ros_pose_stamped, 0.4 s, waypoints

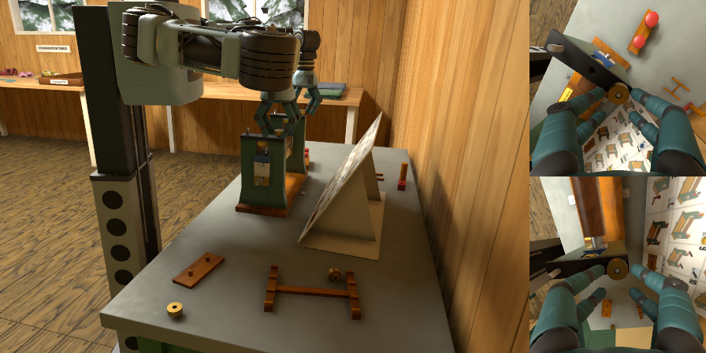R 337 -59 245, 0 0 -100, 94 -35 0, 34, tips 18 -25 131, 19 25 131, -19 24 131, -19 -24 131. L 426 232 244, 0 0 -100, 93 37 0, 33, tips 18 25 131, 19 -24 131, -19 -24 131, -19 24 131. Base. Camera 327 -1010 481, -2 93 -36, 100 2 1
right_pose: {position: {x: 0.3372, y: -0.0585, z: 0.2449}, orientation: {x: -0.820, y: -0.572, z: -0.001, w: 0.001}}
right_gripper: {position: 0.0336}
right_thumb: {thumb_x: 0.0182, thumb_y: -0.0246, thumb_z: 0.1307}
right_index: {index_x: 0.0186, index_y: 0.0251, index_z: 0.1313}
right_middle: {middle_x: -0.0186, middle_y: 0.0240, middle_z: 0.1306}
right_ring: {ring_x: -0.0186, ring_y: -0.0243, ring_z: 0.1308}
left_pose: {position: {x: 0.4264, y: 0.2321, z: 0.2441}, orientation: {x: -0.560, y: -0.828, z: 0.002, w: 0.001}}
left_gripper: {position: 0.0328}
left_thumb: {thumb_x: 0.0184, thumb_y: 0.0245, thumb_z: 0.1307}
left_index: {index_x: 0.0186, index_y: -0.0245, index_z: 0.1308}
left_middle: {middle_x: -0.0186, middle_y: -0.0244, middle_z: 0.1310}
left_ring: {ring_x: -0.0186, ring_y: 0.0239, ring_z: 0.1305}
base: {forward: 0.0000, left: 0.0000, turn_left: 0.000}

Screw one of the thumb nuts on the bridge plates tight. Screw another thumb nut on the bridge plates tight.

right_pose: {position: {x: 0.3551, y: -0.0561, z: 0.2449}, orientation: {x: -0.430, y: -0.903, z: 0.001, w: -0.003}}
right_gripper: {position: 0.0332}
right_thumb: {thumb_x: 0.0181, thumb_y: -0.0244, thumb_z: 0.1306}
right_index: {index_x: 0.0186, index_y: 0.0248, index_z: 0.1312}
right_middle: {middle_x: -0.0186, middle_y: 0.0243, middle_z: 0.1306}
right_ring: {ring_x: -0.0186, ring_y: -0.0239, ring_z: 0.1304}
left_pose: {position: {x: 0.4381, y: 0.2464, z: 0.2441}, orientation: {x: -0.076, y: -0.997, z: 0.001, w: 0.001}}
left_gripper: {position: 0.0326}
left_thumb: {thumb_x: 0.0184, thumb_y: 0.0244, thumb_z: 0.1307}
left_index: {index_x: 0.0186, index_y: -0.0243, index_z: 0.1308}
left_middle: {middle_x: -0.0186, middle_y: -0.0238, middle_z: 0.1303}
left_ring: {ring_x: -0.0186, ring_y: 0.0242, ring_z: 0.1306}
base: {forward: 0.0001, left: -0.0001, turn_left: 0.000}
